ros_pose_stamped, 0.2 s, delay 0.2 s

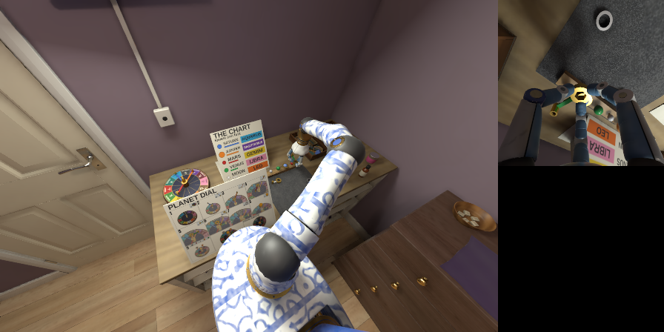R 429 -445 99, 1 0 -100, -10 100 0, 23, tips 0 -20 146, 16 9 145, -17 10 146. Base. Camera 7 112 810, 56 -33 -76, -50 -87 0
pose: {position: {x: 0.4294, y: -0.4453, z: 0.0986}, orientation: {x: -0.048, y: 0.999, z: -0.002, w: 0.005}}
gripper: {position: 0.0225}
thumb: {thumb_x: 0.0000, thumb_y: -0.0196, thumb_z: 0.1456}
index: {index_x: 0.0161, index_y: 0.0093, index_z: 0.1454}
middle: {middle_x: -0.0170, middle_y: 0.0096, middle_z: 0.1457}
base: {forward: 0.0000, left: 0.0000, turn_left: 0.000}

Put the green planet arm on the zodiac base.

pose: {position: {x: 0.4616, y: -0.3559, z: 0.1313}, orientation: {x: 0.063, y: 0.998, z: 0.001, w: 0.000}}
gripper: {position: 0.0080}
thumb: {thumb_x: 0.0000, thumb_y: 0.0052, thumb_z: 0.1317}
index: {index_x: -0.0125, index_y: -0.0080, index_z: 0.1250}
middle: {middle_x: 0.0132, middle_y: -0.0079, middle_z: 0.1238}
base: {forward: 0.0000, left: 0.0001, turn_left: 0.000}
